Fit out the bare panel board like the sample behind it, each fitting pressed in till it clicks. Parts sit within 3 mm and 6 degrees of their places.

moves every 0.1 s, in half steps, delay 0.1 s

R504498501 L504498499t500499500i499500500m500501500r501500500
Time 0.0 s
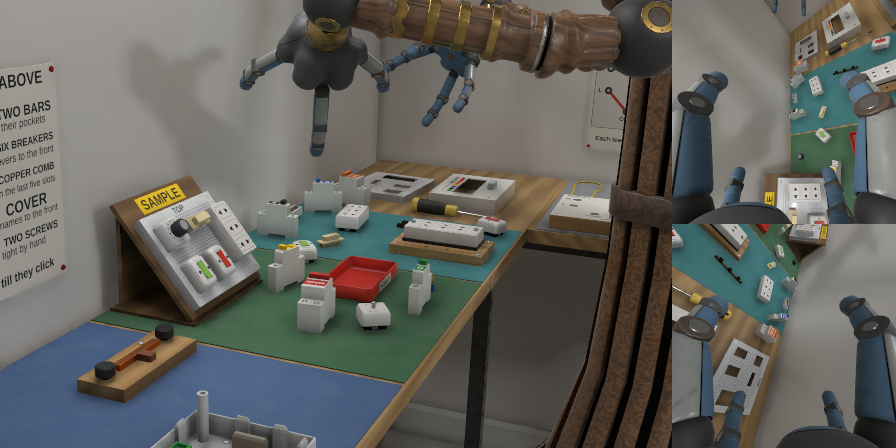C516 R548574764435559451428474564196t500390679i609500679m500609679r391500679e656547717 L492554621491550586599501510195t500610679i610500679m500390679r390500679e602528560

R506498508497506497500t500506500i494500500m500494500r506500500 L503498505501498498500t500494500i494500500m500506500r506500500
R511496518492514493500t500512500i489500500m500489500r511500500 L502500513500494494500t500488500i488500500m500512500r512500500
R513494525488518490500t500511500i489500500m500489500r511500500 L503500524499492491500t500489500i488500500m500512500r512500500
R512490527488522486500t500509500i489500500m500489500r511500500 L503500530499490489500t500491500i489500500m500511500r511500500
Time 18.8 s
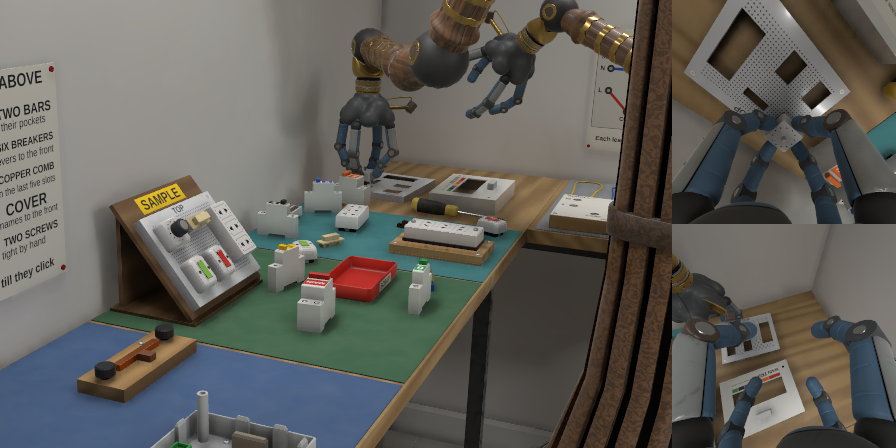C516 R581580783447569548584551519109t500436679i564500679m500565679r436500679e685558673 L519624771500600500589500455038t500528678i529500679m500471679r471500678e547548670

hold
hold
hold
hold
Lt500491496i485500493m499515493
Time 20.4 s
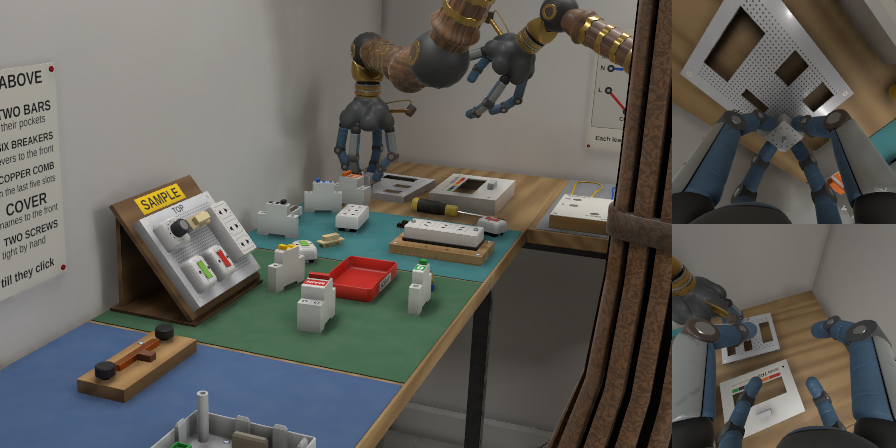C516 R581580783447569548584551519109t500436679i564500679m500565679r436500679e685558673 L519626771500600500589500455037t500528678i528500678m500472678r471500678e547548671

L501508498
hold
hold
L501502498
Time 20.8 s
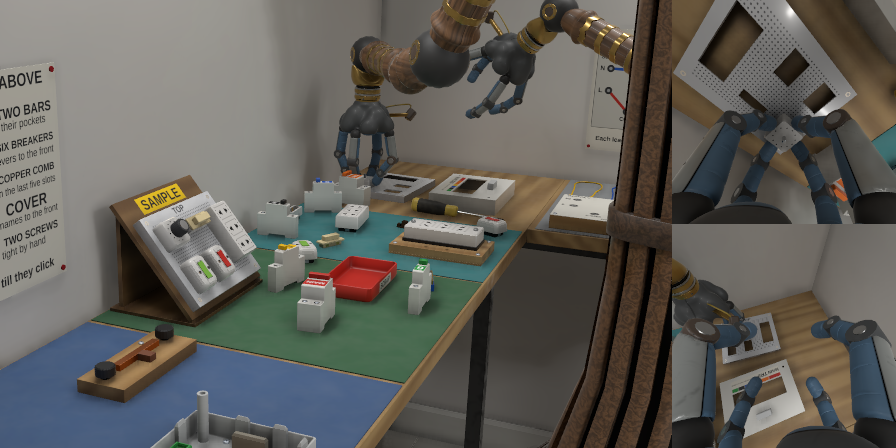C516 R581580783447569548584551519109t500436679i564500679m500565679r436500679e685558673 L519628771500600500589500455037t500528678i528500678m500472678r471500678e547548671

L501510498t500481489i471500483m500529483r529500483
L501516498t500476487i466500479m500535479r535500479
L501524496i465500478m500535478r535500478
L501530496t500476487
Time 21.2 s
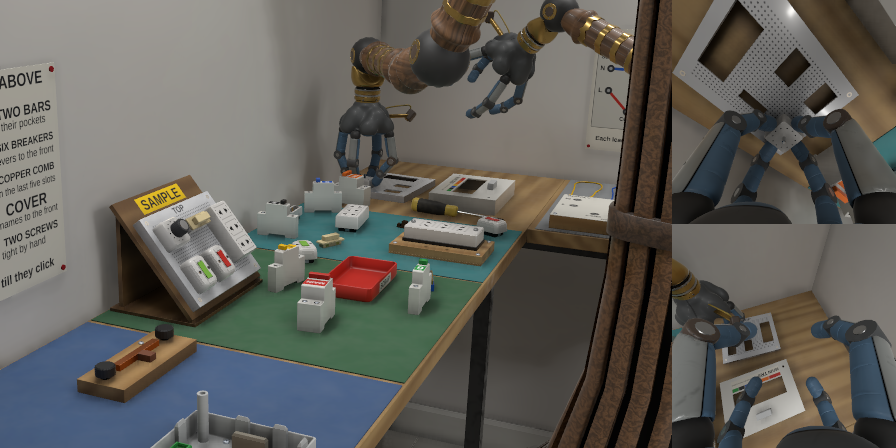C516 R581580782447569549584551519109t500436679i564500679m500565679r436500679e685558673 L519629771500600501589500455036t500528678i528500678m500472678r472500678e547548671

L501534496t500476486i466500479
hold
L501530496t500481490i473500485m500527485r527500485
L501520496t500493497i490500496m500510496r510500496
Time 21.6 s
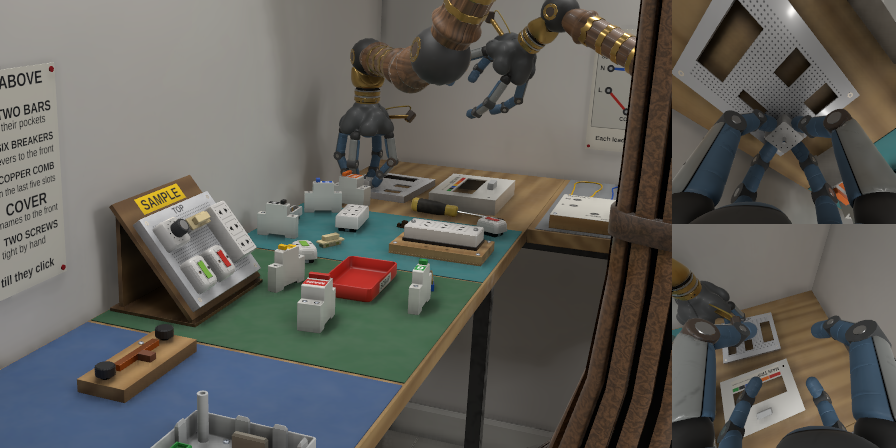C516 R581580782447569549584551519109t500436679i564500679m500565679r436500679e685558673 L519629771500600501589500455036t500528678i527500677m500473677r472501677e547547672

L501510496t500500501i500500501m500499500r500500501
L502502494t500501500i501500500m500499500r499500500
L502494494t500501500i502500500m500498500r499500500
L501492496t500502499i502500499m500498500r499500499
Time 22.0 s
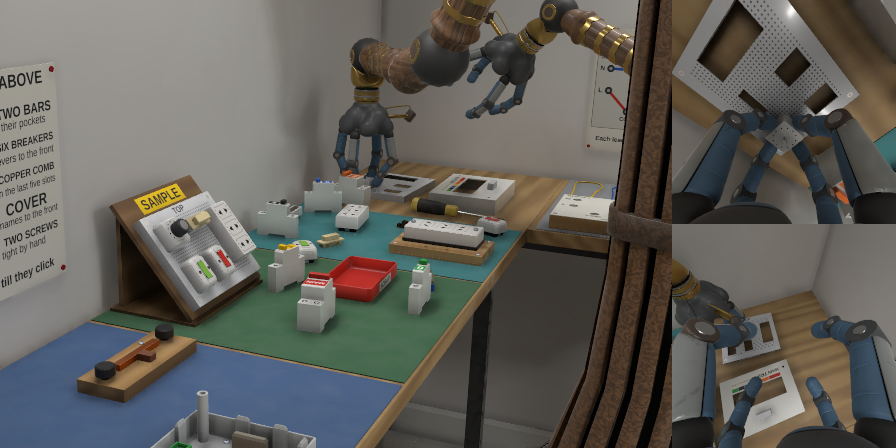C516 R581580783447569548584551519109t500436679i564500679m500565679r436500679e685559673 L519629771501600500589500454040t500530679i530500678m499470678r470501678e547548671

L503492497t500504500i504500500m500496500r496500500
L503492497t500505500i505500500m500495500r495499500
Lm500496501
Li503500501m500497501
